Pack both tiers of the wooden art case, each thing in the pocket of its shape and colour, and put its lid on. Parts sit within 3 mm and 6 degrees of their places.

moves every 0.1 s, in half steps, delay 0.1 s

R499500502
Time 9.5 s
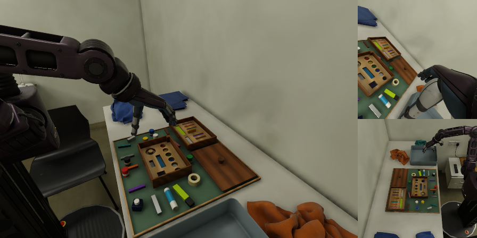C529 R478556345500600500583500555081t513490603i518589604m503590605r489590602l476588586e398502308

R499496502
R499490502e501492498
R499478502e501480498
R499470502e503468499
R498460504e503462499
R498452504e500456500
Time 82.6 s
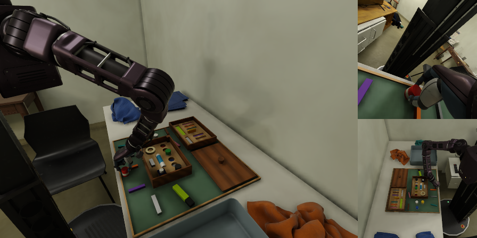C529 R437630379500600500400500494011t513523604i514557605m506537557r492534552l483533547e480533350

R513434518500502500500
R526422536t501512497i501487496m500500497r500500498l500500498
R541428555500504500500
R553448571499506502500r500501498l500501498
R562470580499508502500m500501499
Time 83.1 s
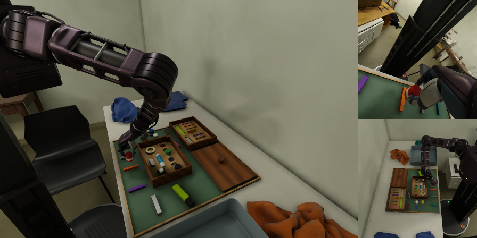C529 R443614388500600500400500496011t513522604i513557605m506537554r492534549l482533544e483525348

R567488587500508500500e509498552
R567496587500508500500e506506562
R566506586500506500500r500501499l500501499e501514564
R565518583500508500500e495524570
R560536579501508498500
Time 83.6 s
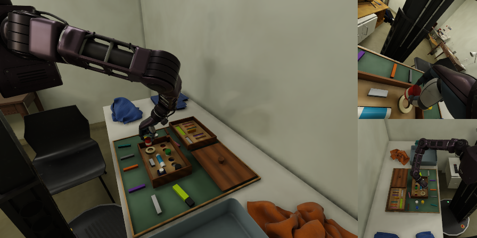C529 R460613409499600500400499503012t513522604i513556605m506538553r492535548l482535543e484525360

R555554572501506498500
R543560556501504498500
R528548537
R515530519
R505514507499502497500
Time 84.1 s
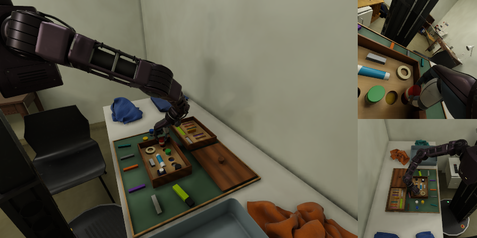C529 R472625424499600500400499507012t513522604i513556605m506538553r492535547l482535542e477538380

hold
hold
R496500498501500498500
hold
hold
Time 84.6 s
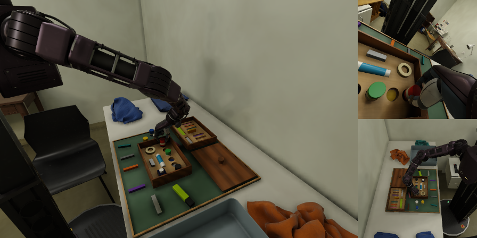C529 R472626424500600500400500508012t513522604i513556605m506538553r492535547l482535542e477539380

hold
R500500500
R501502498
R501506498
R499508497
R498510499
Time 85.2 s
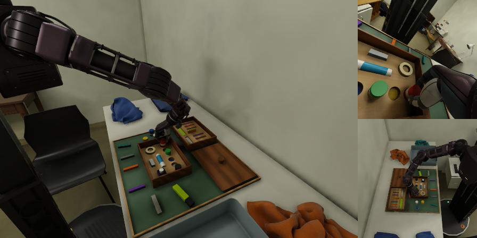C529 R472627424500600500400500508012t513522604i513556605m506538553r492535547l482535542e476539380

R497510501
R498510499499498497500
R498508499
R498506499
hold
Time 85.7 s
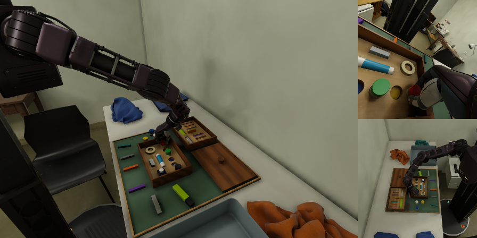C529 R472629423500600500400500507012t513522604i513557605m506538553r492535547l482535542e475541381

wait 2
Rt500506499i501493499
R499496502t499500500i500499500
Rt500498500i500502500
Rt500496500i500504500
Rt500492500i500507500m500499502r500500501l500500501
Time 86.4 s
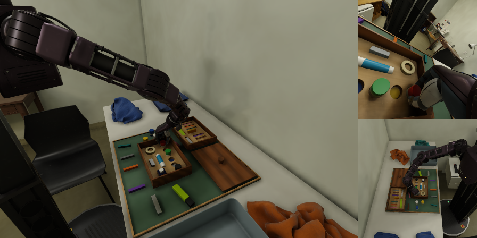C529 R472629424501600500400501507015t513521604i512559605m506538553r492535547l482535542e475541381

Ri500507500m500500505r500500503l500498504
Ri500504500m500499506r500499503l500499503
Ri500502500m500500505r500499506l501498505
R498490499t500497500i500503500m500500504r500499504
R498478499m500500503r500499504l501499503
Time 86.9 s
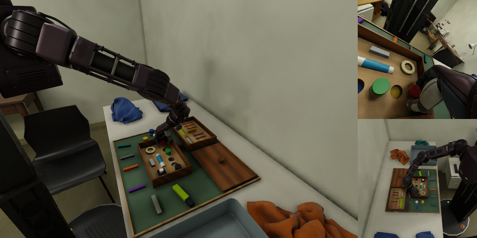C529 R472629424501600500400501507025t512513604i512566605m506537560r492534552l482533547e475541381

R498456499r500500502e523466483
R496438500l500500501e528452476
R493440505500502500500l500500501e524456481
R487454516499504502500
R475478534499508502500
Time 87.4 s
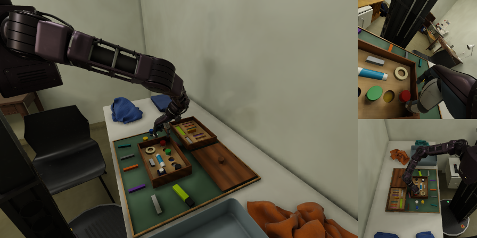C529 R472618424501600500400501508029t512511604i512568605m506536562r492534555l482533550e480533377

R463496553499512502500
R455522564500514500500
R454542566502514501500
R461548554502512501500
R473538535
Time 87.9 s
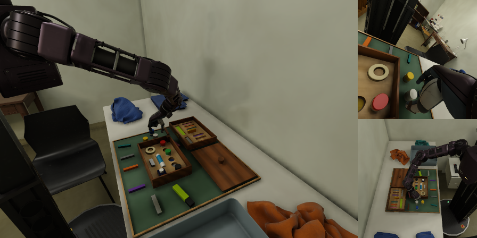C529 R463621438499600500402499518029t512511604i512568605m506536562r492534555l482533550e477536385

R487520516501504498500
hold
hold
hold
hold
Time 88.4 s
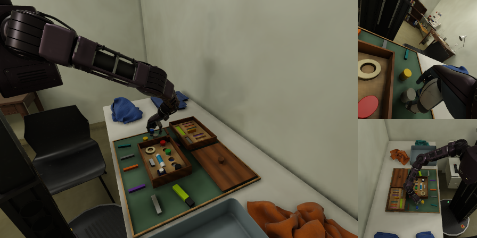C529 R460625441500600500402500521029t512511604i512568605m506536562r492534555l482533550e473540389

R498514504t500505500i500495500e490506515
R500528504
R498530504t500505500i500495500
R497520501t500504500i500495500
R497508501t500504500i500495500
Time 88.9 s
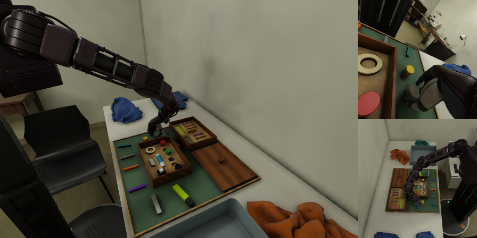C529 R461630442500600500402500520021t513516605i512563605m506536562r492534555l482533550e470543392

Rt500504500i500495500
Rt500504500i500495500
Rt500504500i500495500
Rt500505500i500495500
Rt500503499
Rt501508498i502492498m500500499r500500499l500501499
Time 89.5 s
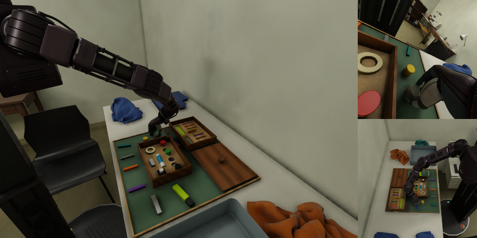C529 R461631442500600500402500520013t513521605i512557606m506536562r492534555l482533550e469544393

Rt501513496i502487495m500500497r500500497l500500498
Ri502487496l501500498
Rt501515496i502486496m500500497l501500498
Rm500500497r500500498l501500498
Rr500500498l500500498
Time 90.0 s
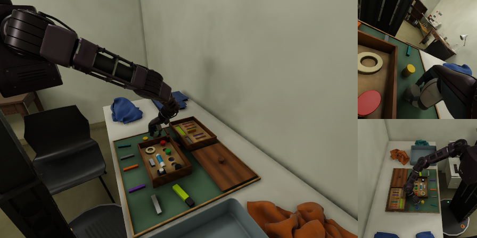C529 R461631442500600500402500520012t513522604i513556605m506537559r492534552l483533547e469544393

Rm500500497r500500498l500500498
hold
Rm500500498r500500498l500500498
R497488501m500500498r500500498
R497472501
R499446497
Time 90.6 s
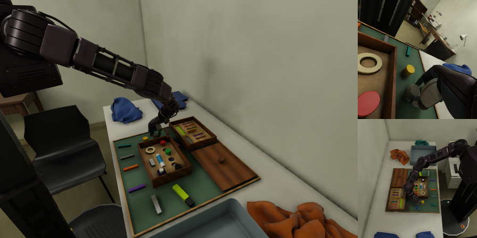C529 R460629442500600500402500520012t513522604i513556605m506537554r492534549l482533544e469544392

R501428494m500501499r499501499l500501499
R508424480e545442461
R517434464500502500500
R529456441499504502500
R538478423499506502500t502514497r500501499l500501500
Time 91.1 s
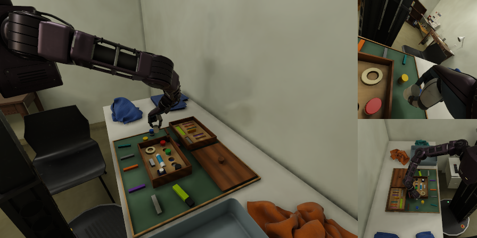C529 R463613437501600501402500521012t513522604i513556605m506538553r491535548l482534543e479531384

R545494410499506502500
R544498408500506500500e513484423
R546498407500506500500e509482426
R546500409500506500500e505486430
R546514409498506499500e498496438
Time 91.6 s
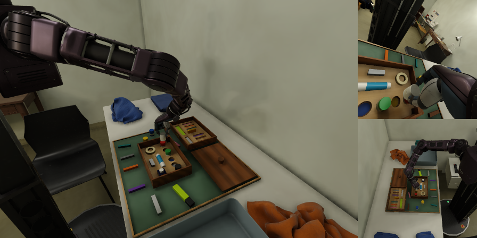C529 R475612414500600501404500527012t513522605i513556605m506538553r491535547l482535543e484527364

R546528409498506499500e494506452
R540548419498506499500
R534560430500506500500
R524554449500504500500
R517536468
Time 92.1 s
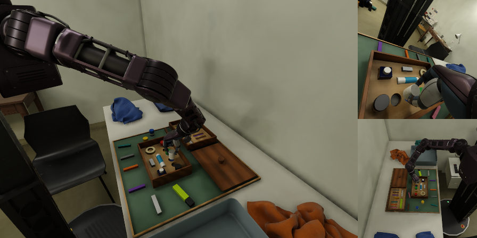C529 R486622394500600500405500532012t513522605i513556605m506538553r491535547l482535543e482530353

R507518486
hold
hold
hold
R499498502498502499500
R499500502
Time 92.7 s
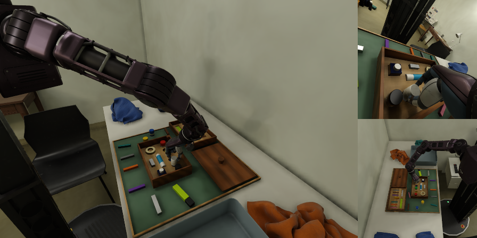C529 R488626391500600500405500532012t513522605i513556605m506538553r491535547l482535543e481534354

R498504504
R499508502
R499510502
R497510501
R497510501
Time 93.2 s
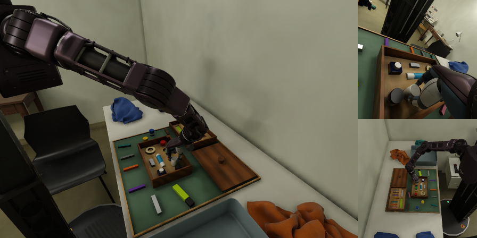C529 R488628391500600499406500533012t513522605i513556605m506538553r491535547l482535543e480535355

R497510501
hold
R498502499
hold
hold
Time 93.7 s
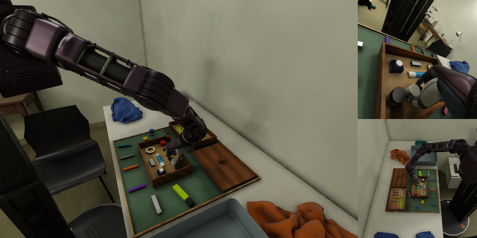C529 R488630391500600500406500533012t513522605i513556605m506538553r491535547l482535543e479537356

hold
Rt501507498i501493498
Rt500499500i500499500
R499498502t500498500i500502500
Rt500496500i500504500
R497498501t500493500i500509500m500499502r500500501l500500501
Rm500500505r500498503l500499503
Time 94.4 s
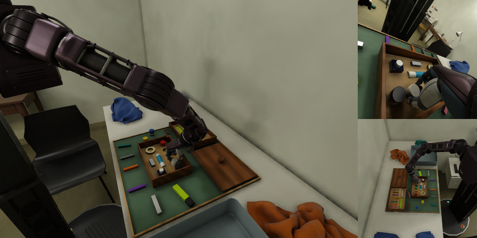C529 R488629391500600500406500533019t513517605i513561606m506537553r491535547l482535543e479537356

Ri500505500m500500505r500499505
Rm500500505r500499503l501499504
R497494501t500497500i500503500m500500504r500500502l500500503
R497482501500502500500t499497500m500499504r500500502
R496464507500504500500
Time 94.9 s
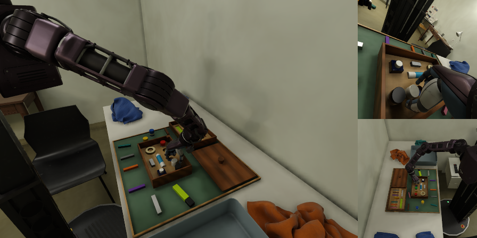C529 R488628391500600499406500533028t513511605i513567606m506537561r492534552l482534548e480535355

R488442523497510501500r500500502l500500501e516454479
R475432543495516502500r500500502e517450484
R461446565494526503500e514466503
R455468582493534505500
R449486593490538506500r500500501l501499501
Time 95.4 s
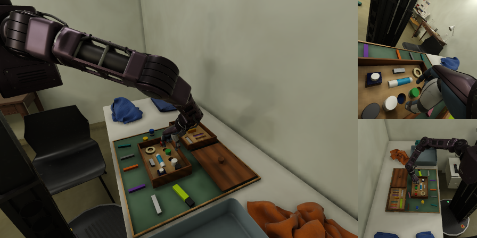C529 R481616403498600495413501549029t512510605i513568606m506536562r492534555l481534549e483526354

R448496595492540507500
R448500595492540507500
R448500595494540508500e500506556
R448498595494540508500e499502563
R448498595494540508500e494504563
